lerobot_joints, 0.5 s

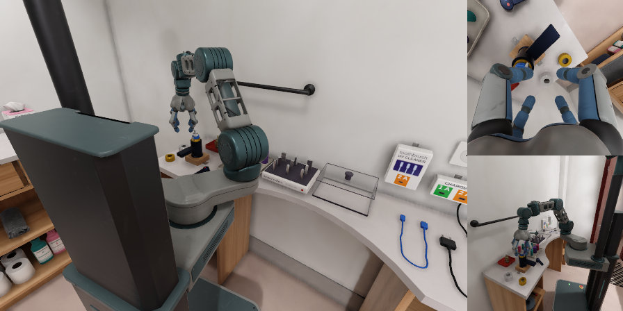R joints 40 -96 32 73 1 64 -25, 468 311 989, 10 14 -98, 15 98 16, 67, tips 0 -43 157, 42 0 158, 0 43 158, -43 0 158. Torso joints 574. Base. Camera -326 -307 1351, 81 36 -47, 41 -91 1
{"j1.pos": 40.0, "j2.pos": -96.3, "j3.pos": 32.3, "j4.pos": 73.0, "j5.pos": 0.7, "j6.pos": 64.4, "j7.pos": -25.0, "grip.pos": 42, "thumb_x.pos": 0.0, "thumb_y.pos": -42.9, "thumb_z.pos": 157.3, "index_x.pos": 42.3, "index_y.pos": 0.0, "index_z.pos": 157.6, "middle_x.pos": 0.0, "middle_y.pos": 43.1, "middle_z.pos": 157.7, "ring_x.pos": -42.9, "ring_y.pos": 0.0, "ring_z.pos": 157.9, "t1.pos": 573.9, "forward.pos": 0.0, "left.pos": 0.0, "turn_left.pos": 0.0}

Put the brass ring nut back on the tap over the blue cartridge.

{"j1.pos": 36.6, "j2.pos": -98.7, "j3.pos": 38.1, "j4.pos": 75.3, "j5.pos": -0.1, "j6.pos": 52.8, "j7.pos": -71.8, "grip.pos": 42, "thumb_x.pos": 0.0, "thumb_y.pos": -43.1, "thumb_z.pos": 157.2, "index_x.pos": 42.4, "index_y.pos": 0.0, "index_z.pos": 157.6, "middle_x.pos": 0.0, "middle_y.pos": 42.7, "middle_z.pos": 157.7, "ring_x.pos": -42.8, "ring_y.pos": 0.0, "ring_z.pos": 157.9, "t1.pos": 574.5, "forward.pos": 0.0, "left.pos": 0.0, "turn_left.pos": 0.0}
